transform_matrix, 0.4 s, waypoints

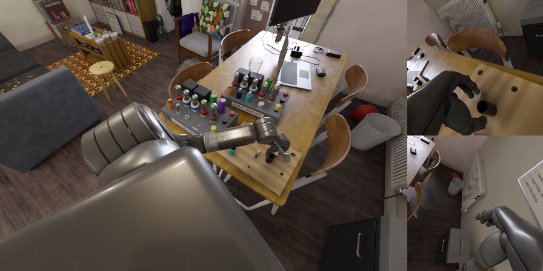R 554 -229 1335, 0 0 -100, 100 0 0, 96, tips 15 -12 123, 21 106 124, 4 106 125, -13 107 122, -28 104 102. L 474 193 830, 0 0 -100, -98 17 0, 43, tips 15 -18 124, 24 -75 125, 6 -76 125, -10 -40 66, -21 -39 59. Base. Head 58 54. Camera 32 61 1452, 31 49 -81, 85 -53 0
right matrix: 0.001 1.000 0.000 0.554 1.000 -0.001 -0.001 -0.229 -0.001 0.000 -1.000 1.335; gripper: 0.096; thumb: 0.015 -0.012 0.123; index: 0.021 0.106 0.124; middle: 0.004 0.106 0.125; ring: -0.013 0.107 0.122; little: -0.028 0.104 0.102
left matrix: -0.175 -0.985 0.000 0.474 -0.985 0.175 -0.005 0.193 0.005 -0.001 -1.000 0.830; gripper: 0.043; thumb: 0.015 -0.018 0.124; index: 0.024 -0.075 0.125; middle: 0.006 -0.076 0.125; ring: -0.010 -0.040 0.066; little: -0.021 -0.039 0.059
base: 0.000 0.000 0.000
head: 1.008 0.950

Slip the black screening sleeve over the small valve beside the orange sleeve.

right matrix: 0.001 1.000 0.002 0.554 1.000 -0.001 -0.001 -0.229 -0.001 0.002 -1.000 1.335
left matrix: -0.175 -0.985 -0.001 0.474 -0.985 0.175 -0.004 0.192 0.005 0.000 -1.000 0.804; gripper: 0.030; thumb: 0.015 -0.026 0.124; index: 0.024 -0.067 0.125; middle: 0.006 -0.068 0.125
